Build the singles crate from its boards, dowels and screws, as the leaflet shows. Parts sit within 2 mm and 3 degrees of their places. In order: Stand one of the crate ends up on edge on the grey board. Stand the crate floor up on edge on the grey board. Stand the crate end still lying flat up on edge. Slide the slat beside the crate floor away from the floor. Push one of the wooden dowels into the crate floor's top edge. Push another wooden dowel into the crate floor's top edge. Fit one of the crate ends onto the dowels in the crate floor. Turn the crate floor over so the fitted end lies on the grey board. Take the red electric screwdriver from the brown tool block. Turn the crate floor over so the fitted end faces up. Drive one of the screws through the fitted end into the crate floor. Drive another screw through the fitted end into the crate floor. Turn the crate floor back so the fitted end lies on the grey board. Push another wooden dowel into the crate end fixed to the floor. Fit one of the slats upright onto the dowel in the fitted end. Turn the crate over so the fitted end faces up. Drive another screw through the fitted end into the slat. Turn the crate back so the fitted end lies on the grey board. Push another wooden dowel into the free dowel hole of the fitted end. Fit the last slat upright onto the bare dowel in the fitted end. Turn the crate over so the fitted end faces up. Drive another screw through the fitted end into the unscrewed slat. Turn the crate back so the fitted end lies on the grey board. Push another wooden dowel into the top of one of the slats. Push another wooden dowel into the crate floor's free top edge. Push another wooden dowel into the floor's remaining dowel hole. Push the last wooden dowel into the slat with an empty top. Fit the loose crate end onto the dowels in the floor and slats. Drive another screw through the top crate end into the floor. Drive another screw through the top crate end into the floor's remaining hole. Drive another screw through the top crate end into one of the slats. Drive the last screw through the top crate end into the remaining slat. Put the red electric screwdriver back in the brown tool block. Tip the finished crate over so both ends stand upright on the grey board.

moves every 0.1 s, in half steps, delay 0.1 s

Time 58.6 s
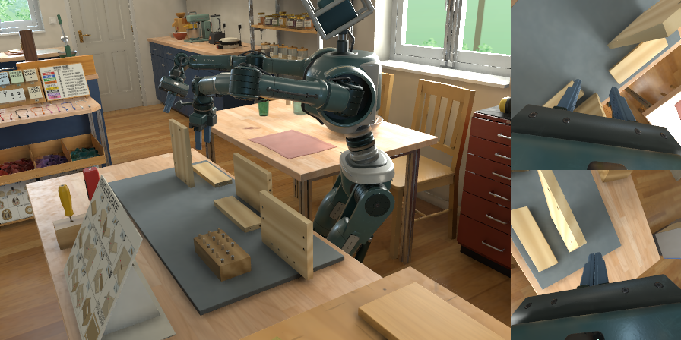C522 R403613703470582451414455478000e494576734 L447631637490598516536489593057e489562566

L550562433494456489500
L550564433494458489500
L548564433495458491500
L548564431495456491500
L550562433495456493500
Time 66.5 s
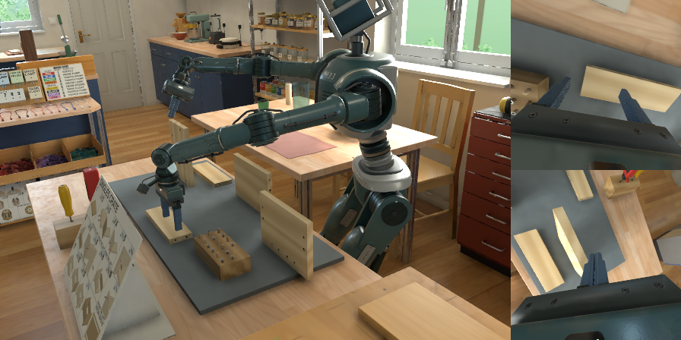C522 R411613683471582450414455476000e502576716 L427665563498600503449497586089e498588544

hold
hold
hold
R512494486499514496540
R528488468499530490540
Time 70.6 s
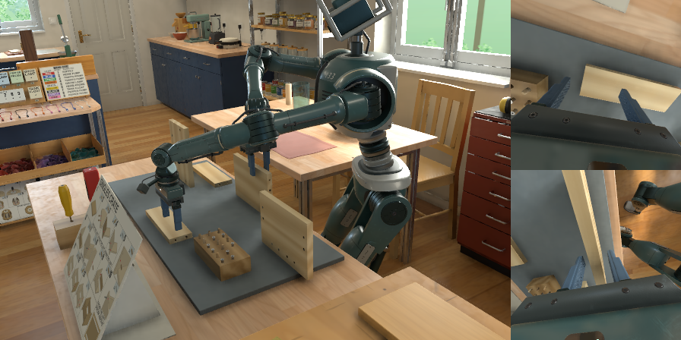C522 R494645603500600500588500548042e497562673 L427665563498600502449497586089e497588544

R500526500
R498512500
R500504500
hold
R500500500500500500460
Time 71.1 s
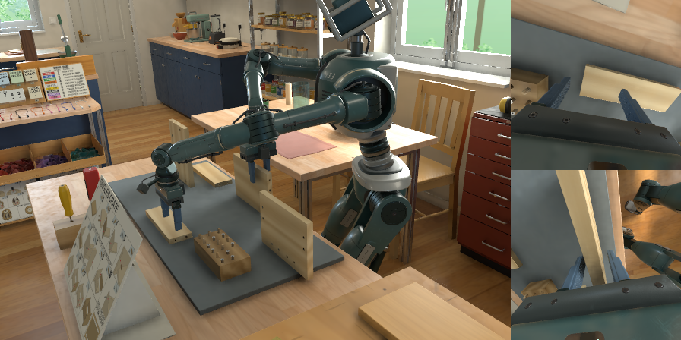C522 R494650603500600500588500548042e497566672 L427665563498600502449497586089e497588544

R500500500500500500460
R500500500500500500464
hold
hold
hold
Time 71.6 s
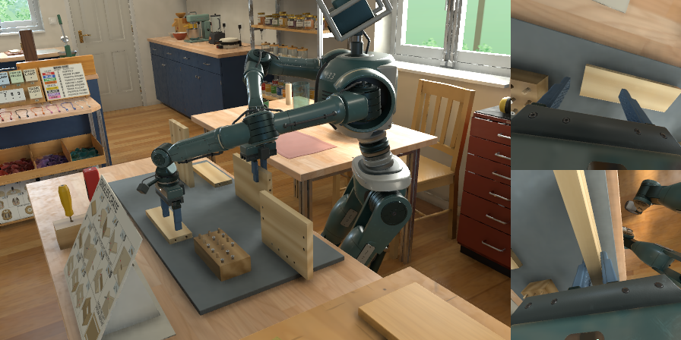C522 R494650603500600500588500548018e497566672 L427665563498600502449497586089e497588544

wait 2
R500492500
R500482500
R500470500500500500500
R500462502500500500500
R499454504496502501500
R497450506486504500500
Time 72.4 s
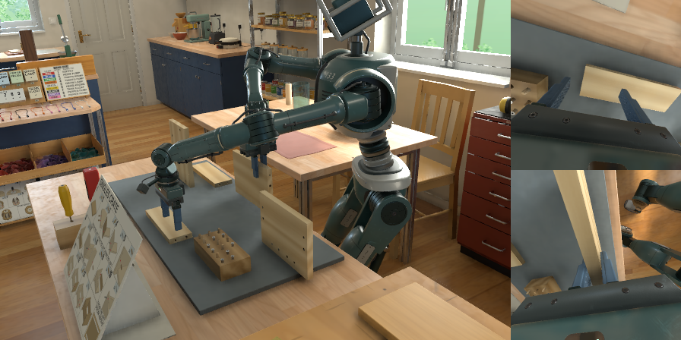C522 R494645603501600499588500548018e497563673 L427665563498600502449497586089e497588544

R498448512471506498500
R498444516459510493500
R496444515452512490500
R495448511450514488500
R497452508450514486500
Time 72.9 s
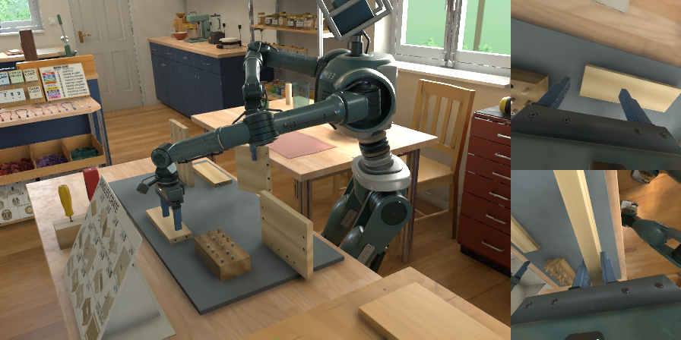C522 R493631606504595470591509541018e498562695 L427665563498600502449497586089e497588544

R497458506452514486500
R495464507452514484500
R495470507449514482500
R495478511450514484500
R496484513450514484500
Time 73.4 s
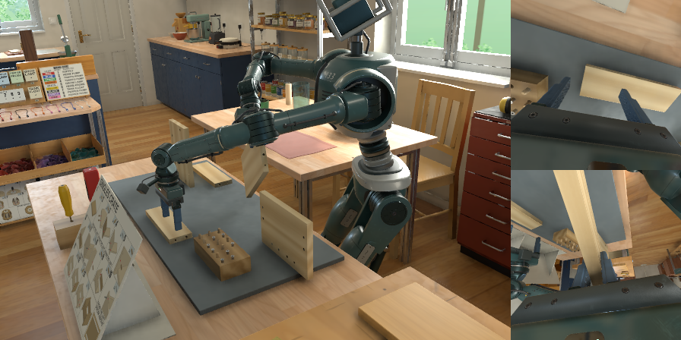C522 R492621608509570429597511523018e503576720 L427665563498600503449497586089e497588544

R494490517450514484500
R493498521448514485500
R492508529448514487500
R490518534450512486500e578620528
R490526532456512490500e578608512
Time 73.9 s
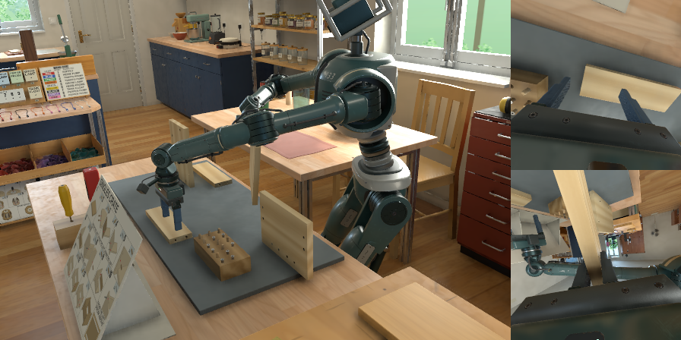C522 R490620613505528404600505506018e518603735 L427665563498600502449497586089e497588544

R493530527465510492500e573594501
R498530518477506497500e550564494
R501526508
R502512500496500501500
hold
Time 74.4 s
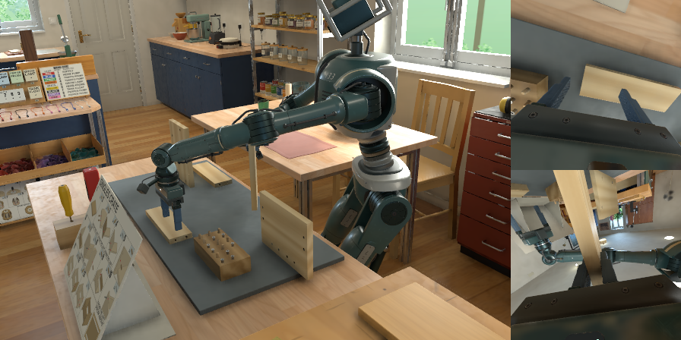C522 R489628619499502400600500499018e533623736 L427665563498600502449497586089e497588544

hold
R500498500
R500500500
R500508498
R501516496496500499500
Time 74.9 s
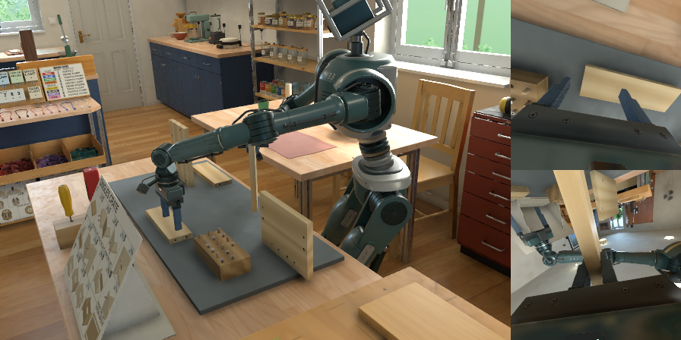C522 R489629619498501400600500498018e533624735 L427665563498600502449497586089e497588544

R502520498
R500518498496500501500
R500512500
R502506500
R500502500
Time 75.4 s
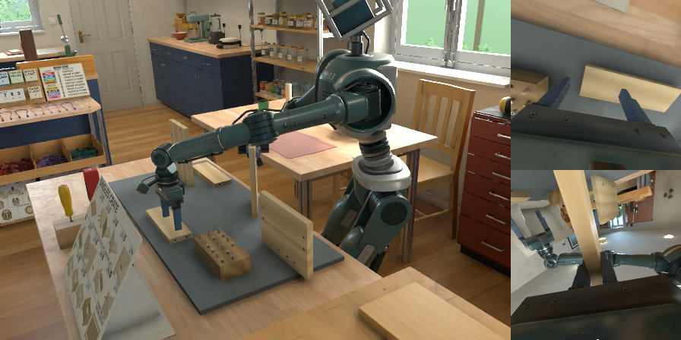C522 R489634619499500400600500499018e535627733 L427665563498600502449497586089e497588544

R500502500
R500504500
hold
hold
R502498500
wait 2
R500500500
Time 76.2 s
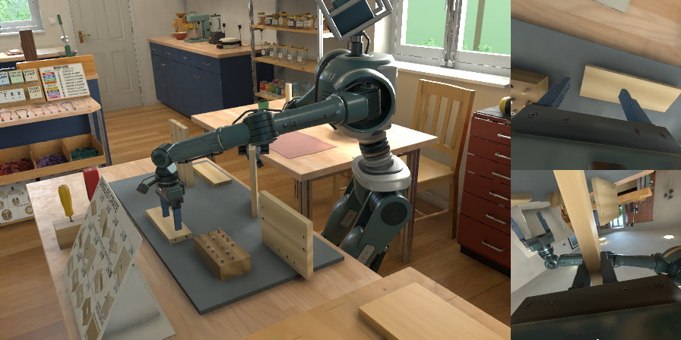C522 R489635619498500400600500498018e535628733 L427665563498600502449497586089e497588544

R500502500500500500500
R500506500502500500500
R500508500
R500508502504500499500
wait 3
L512492484500502500460
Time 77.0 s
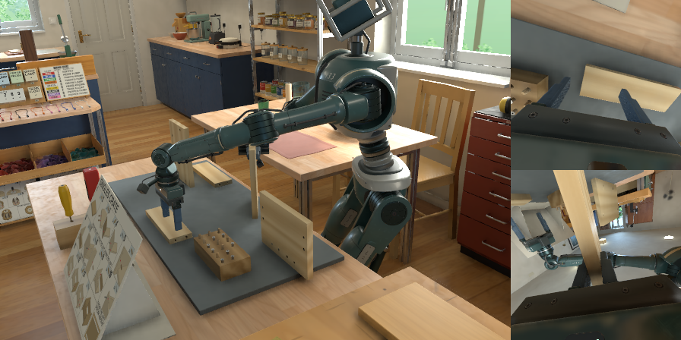C522 R489635619499501400600500499018e535628733 L427665563498600502449497586089e497588544

L526484468500502500460
L542478448500502500460
L554474436498504498460
L559474428498506498460
L563478425500506498461
